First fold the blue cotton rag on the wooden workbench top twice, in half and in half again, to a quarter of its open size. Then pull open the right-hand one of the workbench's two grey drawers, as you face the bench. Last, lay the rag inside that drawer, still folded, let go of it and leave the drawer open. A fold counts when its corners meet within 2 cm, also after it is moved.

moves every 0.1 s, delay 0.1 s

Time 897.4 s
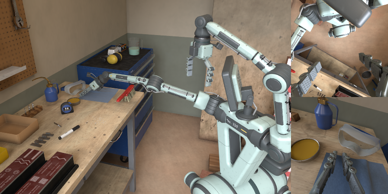C526 R390690641423561520525501597018e510649586 L553607498500600500545500411116e613587454

R500504501500500500491
hold
R500504501500500499500
R500504501500500499495
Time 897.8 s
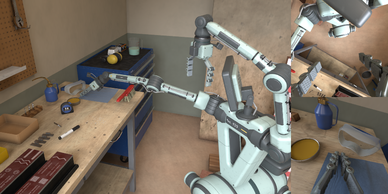C526 R390690641423561520525500597007e510649586 L553607498500600500545500411116e613587454

hold
R500504500
hold
R501503500
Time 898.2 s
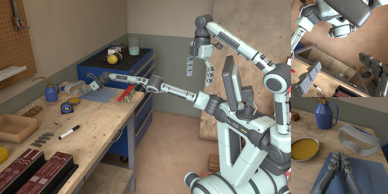C526 R390690641423561520525500597002e510649586 L553607498500600500545500411116e613587454

R505498499
R510490497
R515481494500500500500
R518475492501500501500
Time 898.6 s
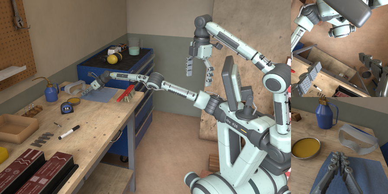C526 R393688641423561519525500597002e511644584 L553607499500600500545500411116e613587454

R520476492
R521479492
R523483491500500500500
R525487489501500501500
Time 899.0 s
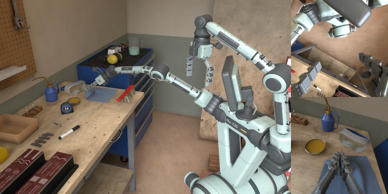C526 R402678637423560520525500597002e517627577 L553607498500600500545500411116e613587454

R524495489e522468497
R522502490500500500500e520475502
R518506492
R513507494
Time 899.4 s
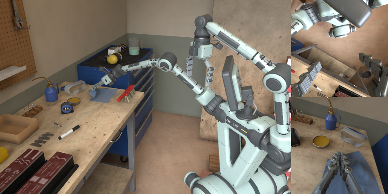C526 R413676633422559521525499597002e527612576 L553607498500600500545500411116e613586454

R507504497
hold
hold
hold
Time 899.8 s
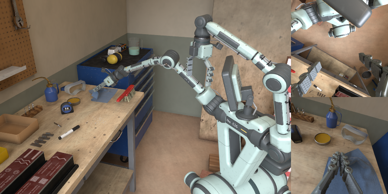C526 R415678631422559520525500597002e530609577 L553607498500600500545500411116e613586454

hold
hold
R504502498500500501500
R508504496501500503500
R510505496501500503500
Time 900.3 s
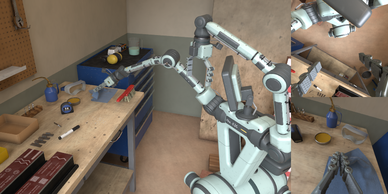C526 R417678631421558521525499597002e531609577 L553607498500600500545500411116e613586454

R510506496500500502500
R508506496
R507505496500500501520
hold
